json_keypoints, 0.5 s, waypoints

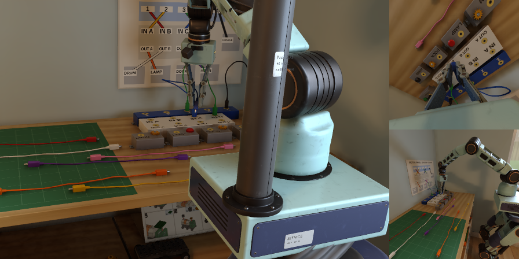R 643 -72 119, 9 -5 -99, 51 86 0, 12. Base. Camera -597 453 501, 87 -37 -34, -37 -93 6
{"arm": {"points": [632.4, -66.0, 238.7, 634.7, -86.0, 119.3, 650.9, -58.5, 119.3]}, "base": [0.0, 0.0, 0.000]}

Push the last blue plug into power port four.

{"arm": {"points": [672.5, -107.6, 184.5, 729.2, -155.9, 89.5, 742.4, -133.3, 89.5]}, "base": [0.1, 0.0, 0.000]}
